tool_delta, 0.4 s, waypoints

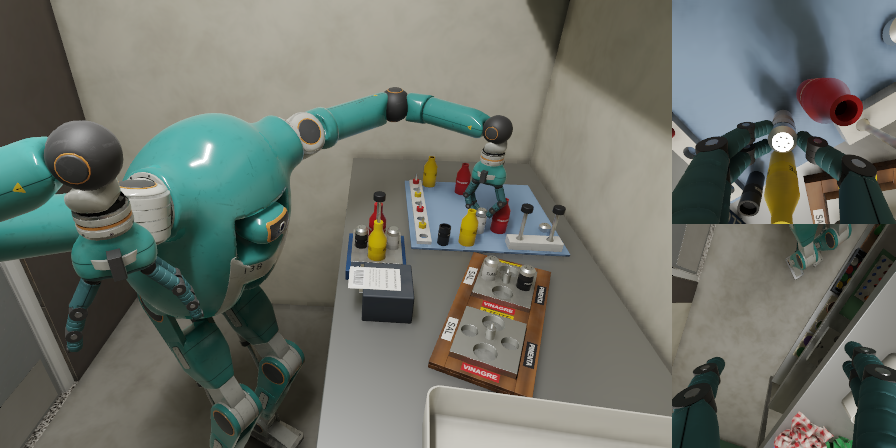R -261 422 437, 0 100 0, 89 0 46, 126, tips 0 -75 146, 12 74 147, -12 74 147. L 410 629 1091, 1 100 1, 75 -1 -66, 23, tips 0 21 145, 12 -20 146, -12 -20 146. Base. Camera 707, 0 53 85, 100 0 0

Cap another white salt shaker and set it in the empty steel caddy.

R500500500500500500500 L500500510500499500483t500459473i500534482m500534483 B500500500
